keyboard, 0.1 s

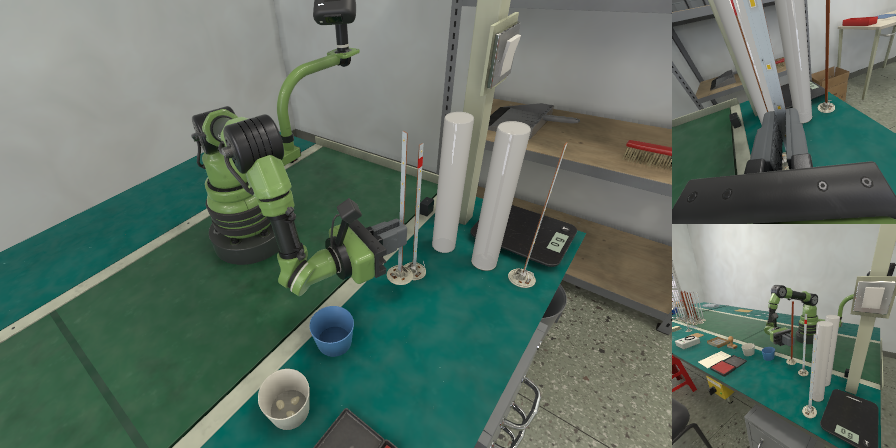R 63 411 469, 89 2 46, 46 0 -89, 9. Camera 1313, -6 63 78, 100 9 0

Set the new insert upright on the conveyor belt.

> a13 f2 w21 q2 x8
